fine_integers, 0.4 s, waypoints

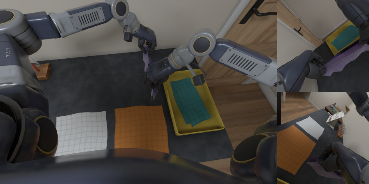R 354 -37 189, 0 2 -100, -23 97 1, 0, tips 16 43 122, 21 57 125, 4 56 124, -13 54 121, -28 55 109. L 541 12 186, 0 0 -100, -24 97 0, 1, tips 16 -43 122, 21 -58 125, 4 -60 125, -13 -55 122, -28 -57 110. Base. Head 6 64. Camera 96 6 652, 43 4 -90, 10 -99 0
35428,-3679,18851,-3669,31134,230,0,1585,4307,12178,2144,5730,12460,440,5597,12441,-1269,5351,12117,-2808,5514,10928,54114,1210,18558,3778,-31180,-26,99,1553,-4292,12226,2082,-5799,12473,357,-5981,12468,-1255,-5497,12205,-2779,-5670,10962,0,0,0,1007,11201

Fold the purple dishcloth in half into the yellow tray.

33948,-9103,18685,-3665,31189,179,0,1703,5438,11705,2065,5005,12149,452,5314,12320,-1269,5426,12113,-2800,5510,10929,52716,-4272,18510,3925,-31197,24,0,1713,-5462,11720,2078,-4999,12147,388,-5522,12283,-1253,-5473,12199,-2771,-5666,10963,-4,36,1,1007,11189
